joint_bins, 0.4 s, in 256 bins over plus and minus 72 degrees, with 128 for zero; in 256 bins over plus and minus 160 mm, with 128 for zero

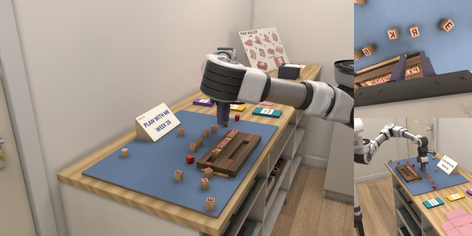R joints -41 104 87 118 76 86 -67, 640 -139 75, 0 0 -100, -18 -98 0, 31. Torso joints 585. Base. Camera 286 883 498, 44 -82 -36, -89 -46 -2

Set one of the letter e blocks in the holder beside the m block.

151 132 137 112 126 123 69 71 128 128 128 128
